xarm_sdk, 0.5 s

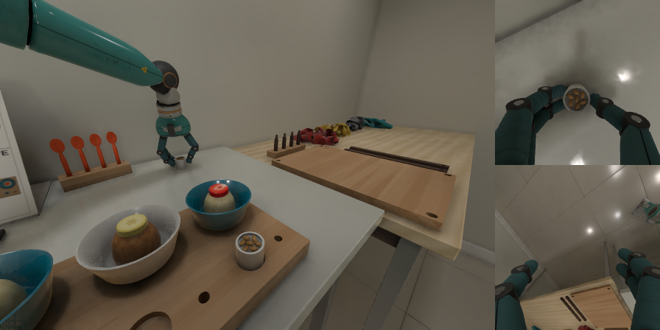R 271 -503 346, 20 -17 -97, -47 85 -25, 112, tips 0 -65 145, 12 64 147, -12 63 147. L 622 403 30, 23 13 -97, 50 -86 1, 30, tips 0 24 146, 12 -24 147, -12 -23 147. Base. Head 19 22. Camera 196 31 223, 88 31 -37, 33 -94 0
right.set_servo_cartesian([271.3, -503.0, 346.5, -165.7, 5.1, -149.7])
right.set_gripper_position(756)
right.move_thumb(0.0, -65.5, 145.4)
right.move_index(11.5, 64.2, 146.9)
right.move_middle(-11.5, 63.4, 146.6)
left.set_servo_cartesian([621.5, 402.6, 30.2, 179.7, -15.0, 30.4])
left.set_gripper_position(205)
left.move_thumb(0.0, 24.0, 146.0)
left.move_index(11.5, -23.7, 146.9)
left.move_middle(-11.5, -23.4, 146.9)
base.move(0.0, 0.0, 0.0)
head.move(19.3, 22.0)

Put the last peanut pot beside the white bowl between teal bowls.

right.set_servo_cartesian([271.4, -503.0, 346.2, -165.7, 5.1, -149.7])
right.set_gripper_position(760)
right.move_thumb(0.0, -65.4, 145.4)
right.move_index(11.5, 64.3, 147.0)
right.move_middle(-11.5, 63.7, 146.5)
left.set_servo_cartesian([621.7, 402.8, 62.1, 179.6, -15.0, 30.4])
left.set_gripper_position(94)
left.move_thumb(0.0, 14.9, 142.9)
left.move_index(11.5, -17.6, 144.9)
left.move_middle(-11.5, -17.3, 144.9)
base.move(0.1, 0.0, 0.0)
head.move(19.2, 22.0)
